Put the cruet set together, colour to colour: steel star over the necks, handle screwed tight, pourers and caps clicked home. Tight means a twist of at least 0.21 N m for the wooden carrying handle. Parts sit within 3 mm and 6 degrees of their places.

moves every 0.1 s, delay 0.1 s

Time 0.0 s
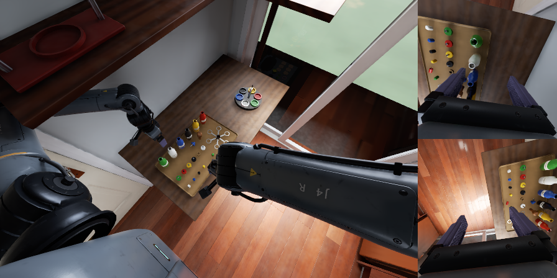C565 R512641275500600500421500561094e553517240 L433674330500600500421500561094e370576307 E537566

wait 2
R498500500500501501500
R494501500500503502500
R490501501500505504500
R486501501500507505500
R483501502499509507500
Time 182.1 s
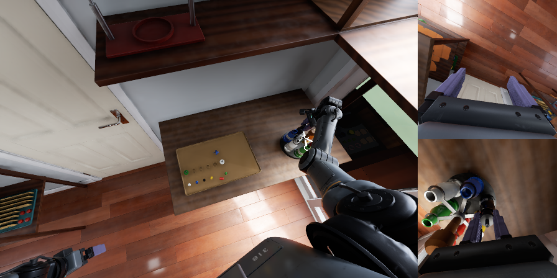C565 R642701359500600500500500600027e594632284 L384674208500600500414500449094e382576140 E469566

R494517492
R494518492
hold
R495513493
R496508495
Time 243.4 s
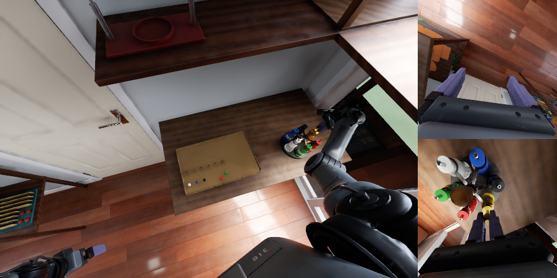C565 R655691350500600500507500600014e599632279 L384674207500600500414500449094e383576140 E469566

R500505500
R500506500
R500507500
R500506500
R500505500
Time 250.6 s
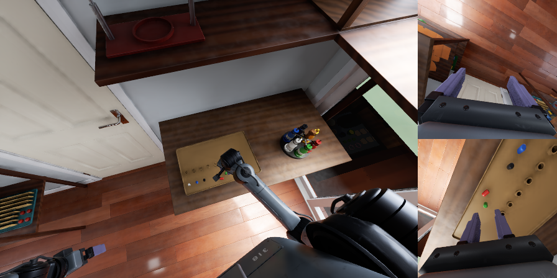C565 R517706294501600501414500551034e578648226 L384674207500600500414500449094e383576140 E469566

R452520486499491500500
R455521487500492500500
R459522488500493501500
R471522491500494501500
R482519495500495501500
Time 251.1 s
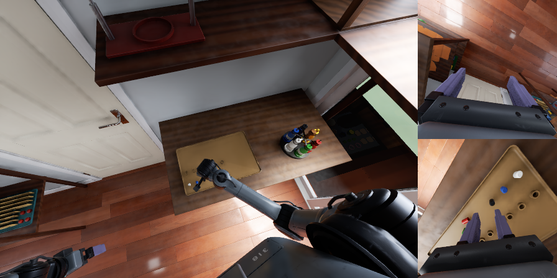C565 R493718287500600500407500537034e569650237 L384674207500600500414500449094e383576140 E469566

R493514498
R498509500500499500500
R501505500
R500503500
hold
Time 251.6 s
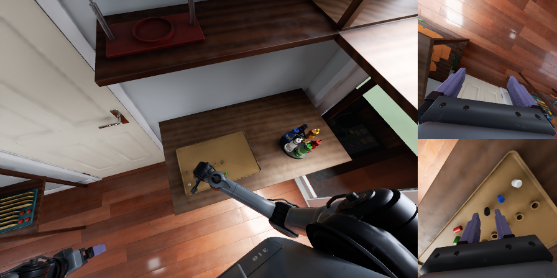C565 R490724286500600500406500534034e565650239 L384674207500600500414500449094e383576140 E469566

hold
hold
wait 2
R501504500
R501508500
R501513500
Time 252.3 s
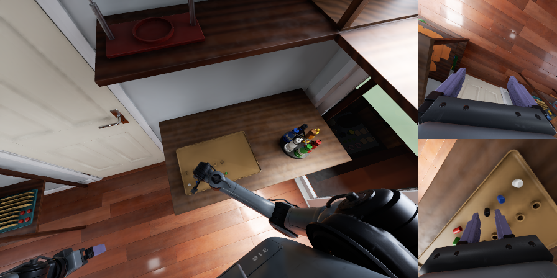C565 R490725286500600500406500534034e564650239 L384674207500600500414500449094e383576140 E469566

R500516500
R500514500
R500509500
R500504500
hold
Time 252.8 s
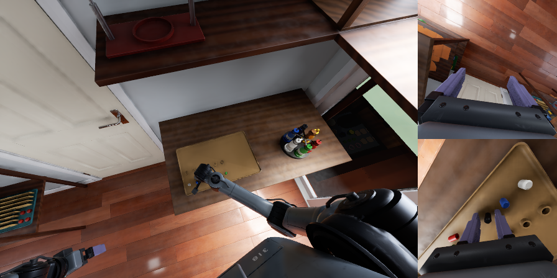C565 R490732286500600500406500534034e563650239 L384674207500600500414500449094e383576140 E469566

hold
R500500501500500500466
hold
R500500500
hold
hold
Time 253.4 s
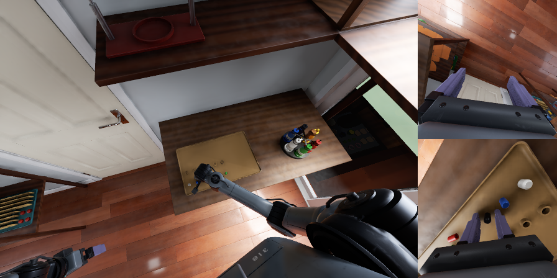C565 R490732286500600500406500534027e563650240 L384674207500600500414500449094e383576140 E469566

hold
hold
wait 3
R500494500
R501487501500501500500
R508481504500503500500
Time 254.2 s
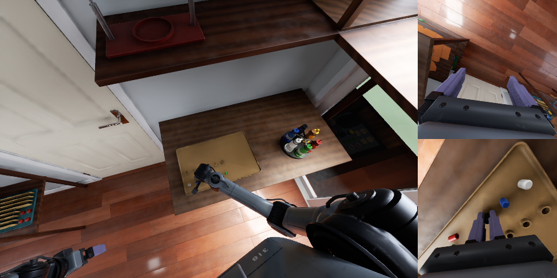C565 R490731286500600500406500534014e563650239 L384674207500600500414500449094e383576140 E469566

R517477508500505500500
R530477514500506500500
R540479519500507500500
R545482522500508500500
R545484522500509500500
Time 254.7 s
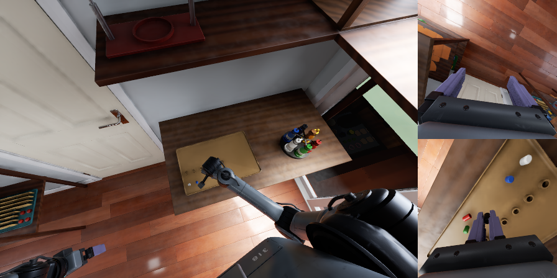C565 R502719292500600500409500542014e570650234 L384674207500600500414500449094e383576140 E469566

R546485523500509499500
R547486523500510499500
R546486523500510500500
R546486522500510500500
R546487523500511499500
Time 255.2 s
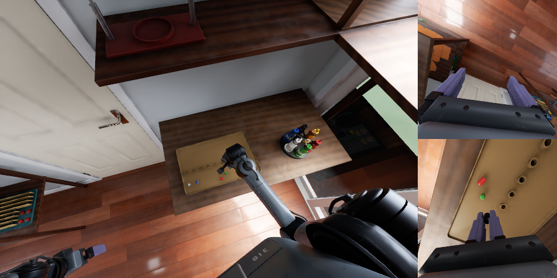C565 R528711305499600500418499558014e572649225 L384674207500600500414500448094e383576140 E469566

R546488523500511499500
R546487524500511499500
R547487523500512499500
R547487523500512500500e490503515
R547488523500512500500e491503519
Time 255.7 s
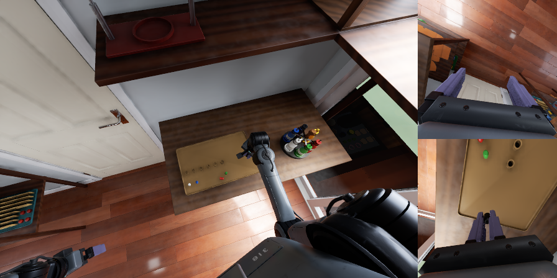C565 R554704317500600500433500574014e567649227 L384674207500600500414500449094e383576140 E469566

R546488523500512499500e497502523
R547488524501512499500e503501526
R547488523500512500500e505500528
R546488523500511500500e508500530
R546488523500511499500e512498531
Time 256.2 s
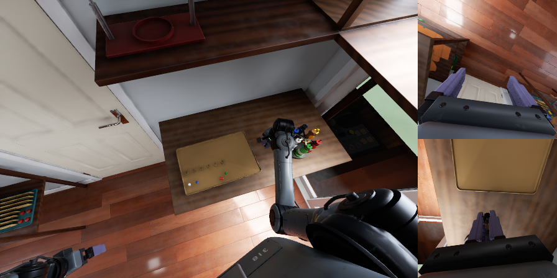C565 R580697329499600500452500587014e565650241 L384674207500600500414500449094e383576140 E469566

R547488523500511499500
R547488523500511499500
R547489523500511500500
R547489523500510500500
R547489523501509499500
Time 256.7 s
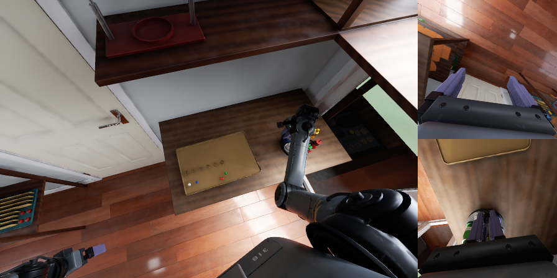C565 R606691342500600500471500596014e573648259 L384674207500600500414500449094e383576140 E469566

R548490523501509499500
R547491523500509500500
R545493523500508500500
R542496521500507499500
R532503515500506499500
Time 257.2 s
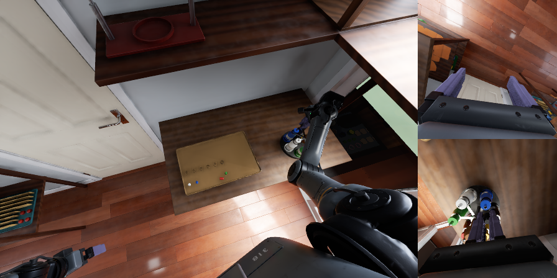C565 R632686355499600500488500599014e586638277 L384674208500600500414500449094e383576140 E469566

R521509510501505499500
R509511504501503500500
R502509501
R500506500
R499504500
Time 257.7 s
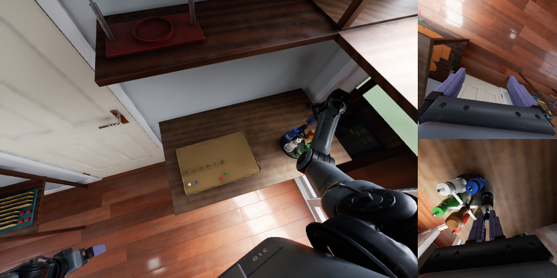C565 R642689359500600500495500600014e592632284 L384674207500600500414500449094e383576140 E469566

hold
hold
R500500500
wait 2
R500501500
R500503500
R500505500
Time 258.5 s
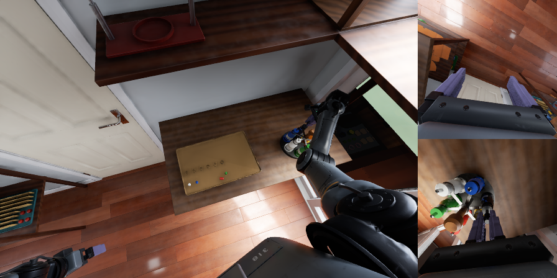C565 R642690359500600500495500600014e592633284 L384674207500600500414500449094e383576140 E469566

R500506500
R500506500
R500505500
R500505500
R500506500
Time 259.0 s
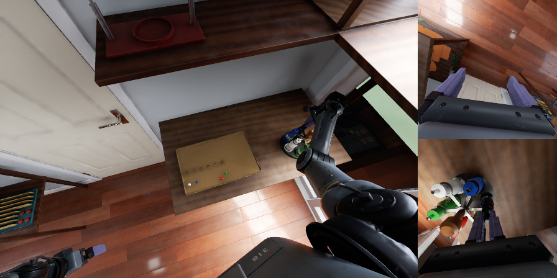C565 R642693359500600500495500600014e592632284 L384674207500600500414500449094e383576140 E469566

R500506500
R500505500
R500503500
hold
hold
